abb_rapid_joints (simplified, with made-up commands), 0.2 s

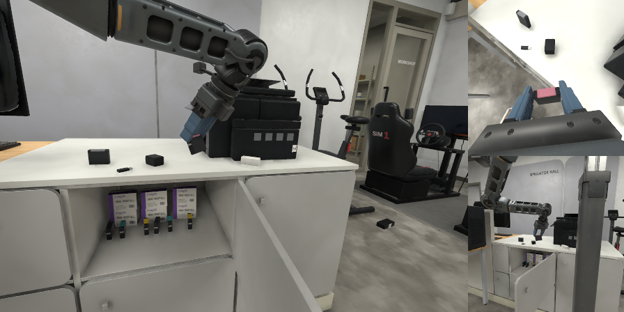R joints -55 54 133 128 -6 -104 59, 643 -45 406, 49 31 -81, 56 -83 2, 51. Torso joints 387. Camera 149 156 480, 81 -54 -24, -54 -84 5
MoveAbsJ [-55.5,53.9,132.9,128.1,-5.6,-104.2,59.1], v10, fine, tool0;
g_MoveTo 51.1;
Set_torso [386.9];

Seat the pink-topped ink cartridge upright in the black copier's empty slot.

MoveAbsJ [-50.2,54.8,132.7,129.8,-1.4,-104.2,61.1], v200, fine, tool0;
g_MoveTo 48.3;
